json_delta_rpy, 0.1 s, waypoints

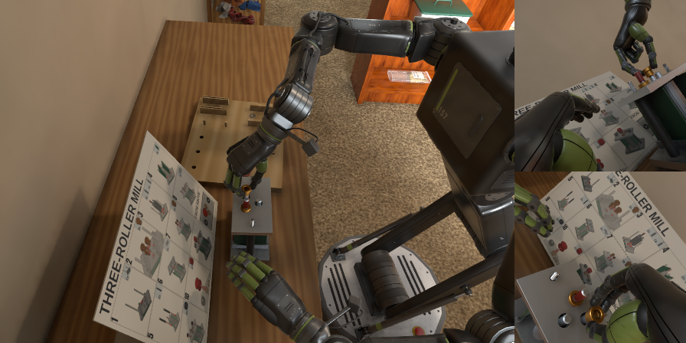R 571 21 177, 1 -1 -100, 94 34 1, 16, tips 14 31 124, 24 62 125, 6 62 126, -10 43 56, -22 42 51. L 581 207 106, 44 -67 -60, -42 43 -80, 96, tips 15 12 123, 21 -106 124, 4 -106 125, -13 -107 122, -28 -104 102. Base. Camera 668 555 839, -14 -65 -74, -99 16 5

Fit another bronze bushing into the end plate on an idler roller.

{"right": {"position": {"x": 0.4, "y": 0.2, "z": -6.5}, "rotation": {"roll": 0.1, "pitch": 0.9, "yaw": -0.1}, "grip": 0.00, "thumb": {"thumb_x": 0.1, "thumb_y": 13.5, "thumb_z": -4.1}, "index": {"index_x": -1.1, "index_y": -6.1, "index_z": -2.0}, "middle": {"middle_x": -0.2, "middle_y": -8.1, "middle_z": -3.2}, "ring": {"ring_x": -0.1, "ring_y": 0.2, "ring_z": -0.1}, "little": {"little_x": 0.3, "little_y": 0.0, "little_z": 0.0}}, "left": {"position": {"x": -0.1, "y": 0.0, "z": 0.2}, "thumb": {"thumb_x": 0.0, "thumb_y": -0.1, "thumb_z": 0.0}, "index": {"index_x": 0.0, "index_y": 0.1, "index_z": 0.0}, "middle": {"middle_x": 0.0, "middle_y": 0.1, "middle_z": 0.0}}, "base": {"forward": -0.2, "left": -0.4, "turn_left": 0.0}}
